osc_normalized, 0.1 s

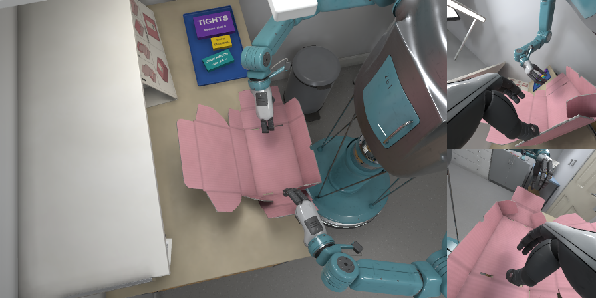R 414 -101 105, -24 2 -97, 27 96 -5, 44, tips 15 17 124, 21 76 125, 4 76 125. L 430 195 168, 15 -51 -85, -18 83 -53, 59, tips 15 -10 125, 21 -84 125, 4 -84 125. Base. Camera 641 353 1135, -5 -35 -94, -98 21 -2

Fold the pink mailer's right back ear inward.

[0.016, -0.145, 0.003, -0.005, 0.018, -0.107, 0.24, 0.001, 0.014, 0.000, 0.000, -0.010, 0.000, -0.001, -0.010, 0.000, -0.007, -0.131, -0.026, 0.076, 0.002, -0.054, -0.24, 0.000, 0.000, 0.000, 0.000, 0.000, 0.000, 0.000, 0.000, 0.000, 0.000, 0.000, 0.000]
